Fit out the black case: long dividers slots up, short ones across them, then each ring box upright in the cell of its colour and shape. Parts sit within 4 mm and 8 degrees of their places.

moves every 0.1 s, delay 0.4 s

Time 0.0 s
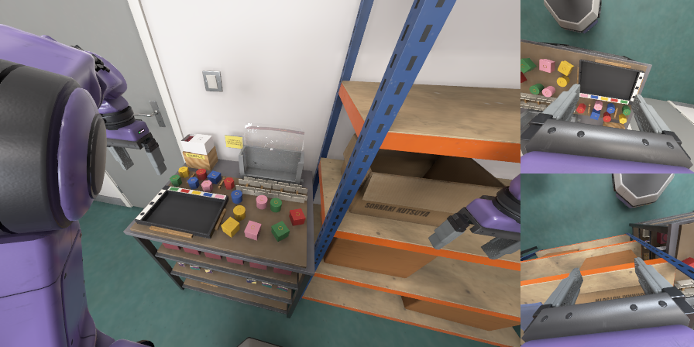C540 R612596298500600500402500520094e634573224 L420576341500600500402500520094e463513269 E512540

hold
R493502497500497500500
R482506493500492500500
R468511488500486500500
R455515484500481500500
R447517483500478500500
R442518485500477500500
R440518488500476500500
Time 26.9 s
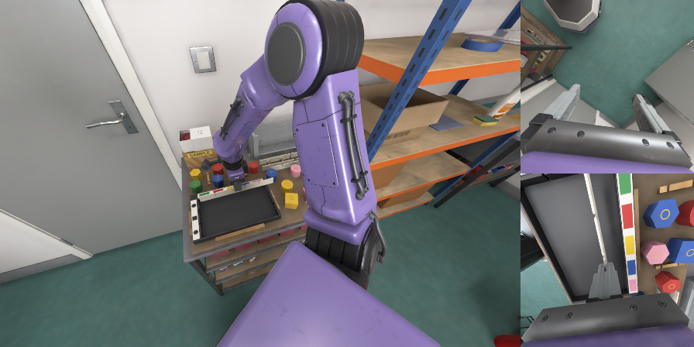C546 R477633353502600502468499595002e515514313 L363574211500600500437500422094e447509211 E450547

R500501500
hold
hold
hold
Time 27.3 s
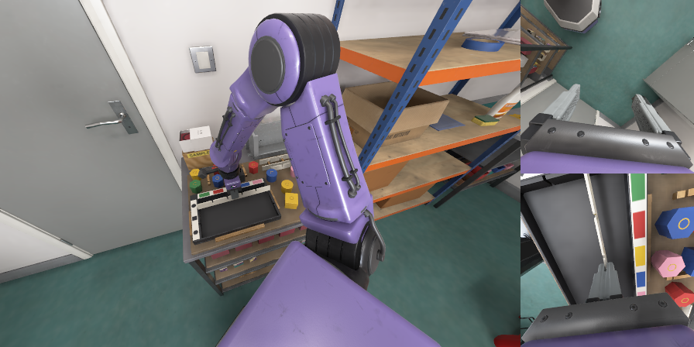C546 R474639350502600501468500595002e510517314 L363574211500600500437500422094e447509210 E450547

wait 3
R500501500
R500503499
R500504499500499499500
R500504499
R500502499500499500500
R501502498500499500500
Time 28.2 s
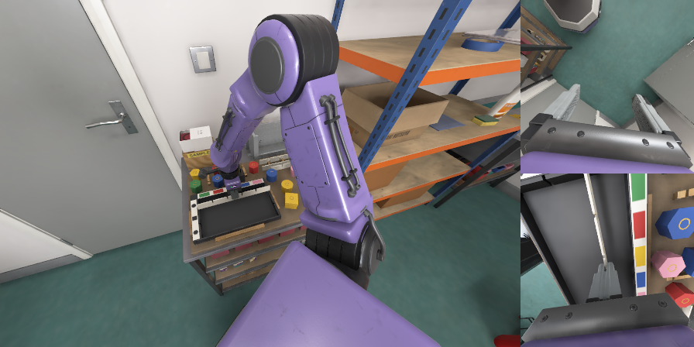C546 R474639350502600501468500595002e509517314 L363574211500600500437500422094e447509210 E450547

R501502498500498500500
R501501498
R501501498500498499500
R500501499
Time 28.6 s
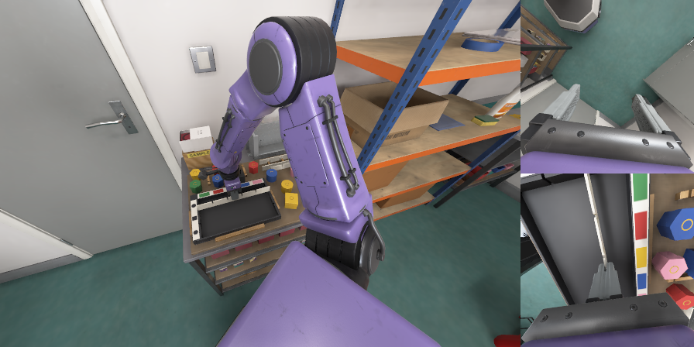C546 R474641350502600500467500595002e509518315 L363574211500600500437500422094e447509210 E450547

R499501499
R498501500
R497501500500500500500
R498502501
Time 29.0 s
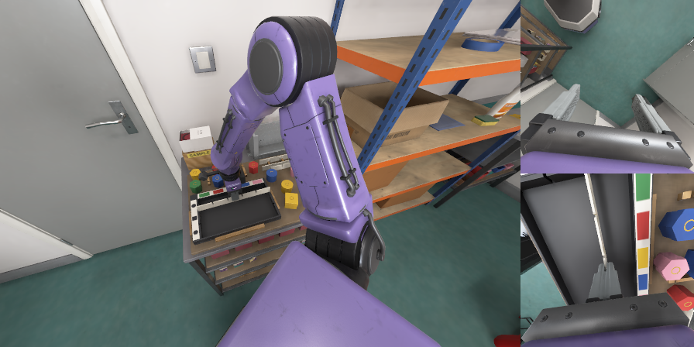C546 R475641349501600501467500594002e509518315 L363574211500600500437500422094e447509210 E450547

R499502500500501501500
hold
R500501499
R500501498499502502500
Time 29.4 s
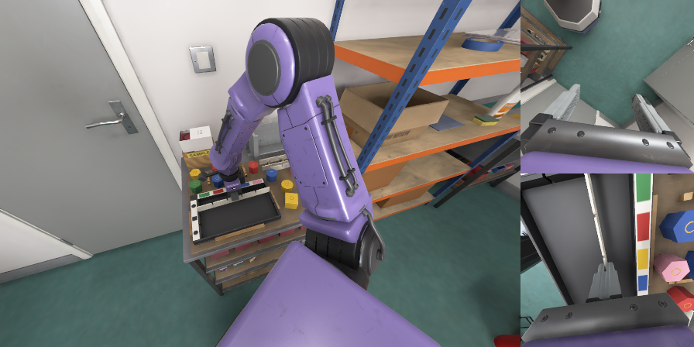C546 R474641349502600501466500594002e508518315 L363574211500600500437500422094e447509210 E450547

R501501497
hold
R501501498500502501500
hold
